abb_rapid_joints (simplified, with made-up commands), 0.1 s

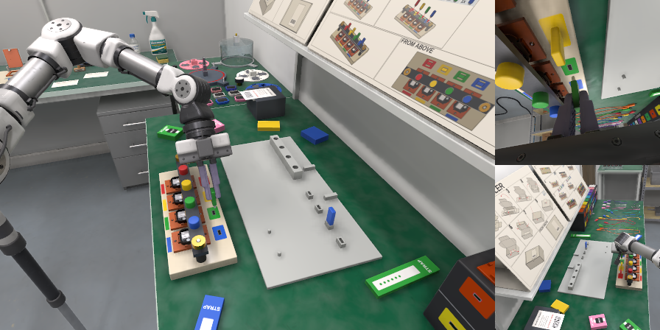R joints -66 109 94 118 44 51 -125, 666 -86 79, 1 -62 -79, 100 -1 1, 8. Torso joints 574. Base. Camera 601 -566 506, 23 77 -59, 95 -30 -2
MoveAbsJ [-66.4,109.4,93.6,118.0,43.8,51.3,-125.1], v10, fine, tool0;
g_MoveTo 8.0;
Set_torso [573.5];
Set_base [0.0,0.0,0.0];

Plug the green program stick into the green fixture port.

MoveAbsJ [-66.5,108.8,94.8,118.6,44.5,50.7,-124.7], v100, fine, tool0;
g_MoveTo 6.0;
